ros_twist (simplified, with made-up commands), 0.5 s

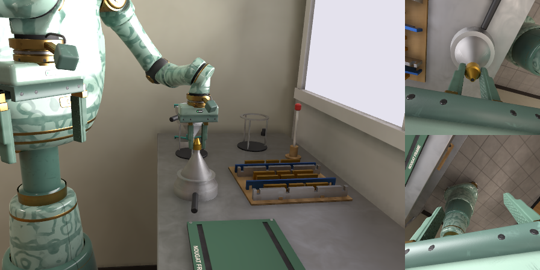R 377 -237 307, 0 0 -100, 0 -100 0, 110. L 317 303 154, 0 0 -100, -74 -67 0, 27. Base. Camera 827 -551 473, -48 83 -28, 86 51 3

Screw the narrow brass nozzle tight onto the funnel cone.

right_twist: {linear: {x: 0.000, y: 0.000, z: 0.000}, angular: {x: 0.00, y: 0.00, z: 0.00}}
right_gripper: {position: 0.110}
left_twist: {linear: {x: 0.000, y: -0.001, z: 0.001}, angular: {x: 0.00, y: 0.00, z: -0.11}}
left_gripper: {position: 0.037}
cmd_vel: {linear: {x: 0.000, y: 0.000}, angular: {z: 0.000}}
